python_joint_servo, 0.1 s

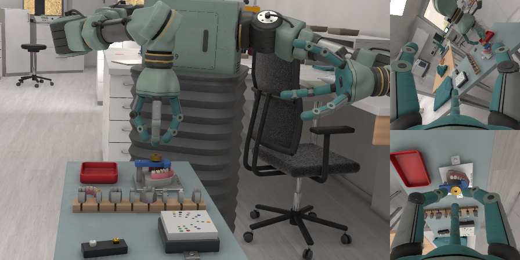R joints 85 4 -78 75 -142 123 132, 540 36 106, 2 0 -100, 27 96 1, 33, tips 0 -25 147, 21 12 146, -21 12 146. L joints 54 68 -49 81 -43 77 142, 534 321 242, 31 -95 -8, -88 -25 -40, 142, tips 0 82 147, 71 -41 147, -71 -41 147. Torso joints 400. Base. Camera 1608 321 381, -96 -18 -22, -20 98 6
right.servo_j([1.487, 0.075, -1.357, 1.308, -2.475, 2.153, 2.301])
right.gripper.move(0.033)
right.move_thumb(0.000, -0.025, 0.147)
right.move_index(0.021, 0.012, 0.146)
right.move_middle(-0.021, 0.012, 0.146)
left.servo_j([0.940, 1.195, -0.851, 1.413, -0.746, 1.344, 2.480])
left.gripper.move(0.142)
left.move_thumb(0.000, 0.082, 0.147)
left.move_index(0.071, -0.041, 0.147)
left.move_middle(-0.071, -0.041, 0.147)
torso.move(0.400)
base.move(0.000, 0.000, 0.000)

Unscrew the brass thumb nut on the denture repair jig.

right.servo_j([1.502, 0.056, -1.378, 1.262, -2.443, 2.138, 2.341])
right.move_thumb(0.000, -0.024, 0.146)
right.move_index(0.021, 0.013, 0.146)
right.move_middle(-0.021, 0.013, 0.146)
left.servo_j([0.950, 1.196, -0.851, 1.416, -0.748, 1.344, 2.492])
torso.move(0.395)
